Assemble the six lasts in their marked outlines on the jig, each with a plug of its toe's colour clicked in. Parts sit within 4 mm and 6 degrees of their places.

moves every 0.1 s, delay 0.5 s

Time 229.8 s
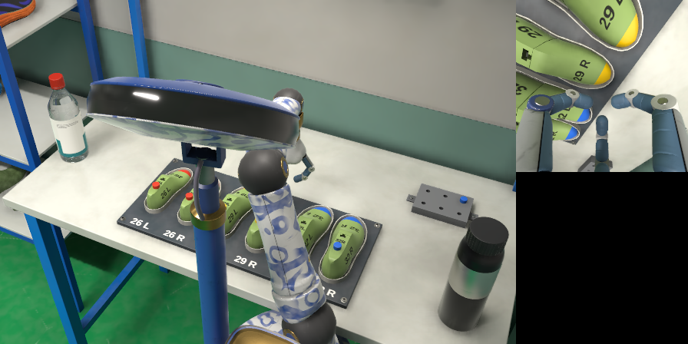C541 R522763547504600501542497591030t500477632i520511632m480512633e503686468

R565500500
R565500500501500498500e527514522
R566500500e530517523
R565500500501500498500
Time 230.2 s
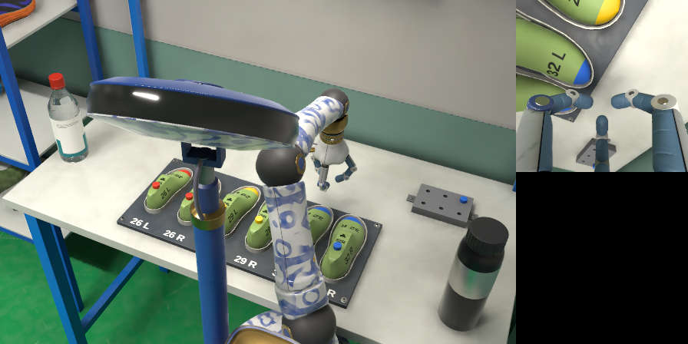C541 R550763547505600502542496591030t500477632i520511632m480512633e512687474

R565499500
R566499500
R566500500501500498500
R565501501
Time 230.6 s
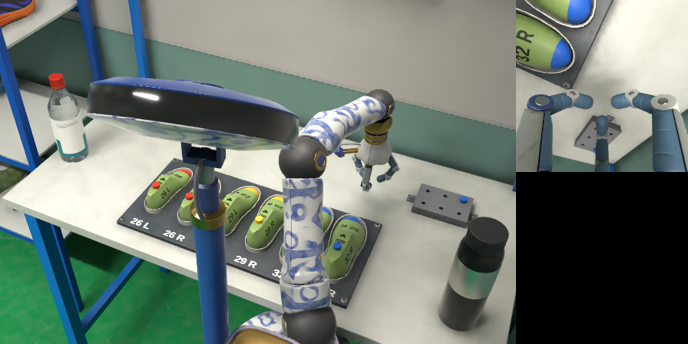C541 R578763548506600502542495591030t500477632i520511632m480512633e523691483

R561507500
R556516500501500499500
R542519501
R527517501
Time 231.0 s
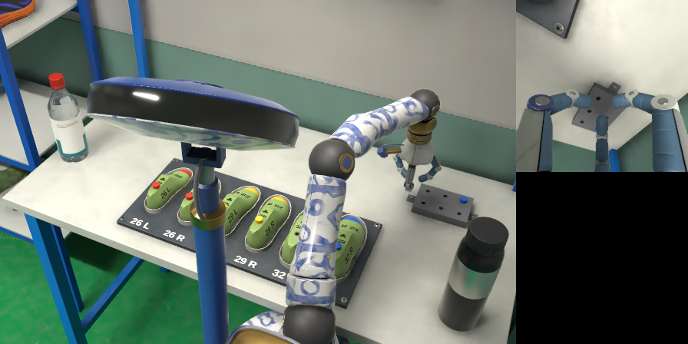C541 R606762548508600503542494591030t500477632i520511632m480512633e541700491

R514511501501500499500
hold
R501501501
hold
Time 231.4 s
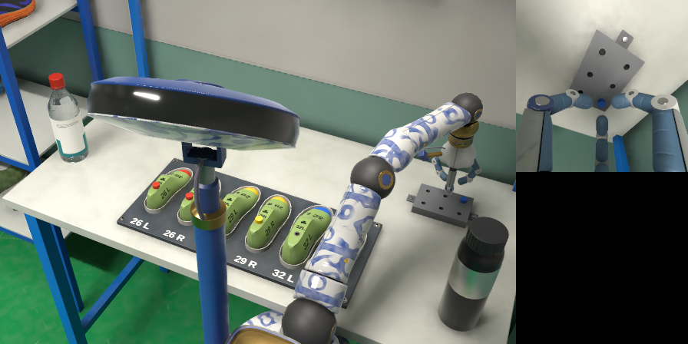C541 R631766548509600503542494591030t500477632i520511632m480512633e565716493

hold
R500502501500500499500
R501506502499500499500
R502511502498501499500
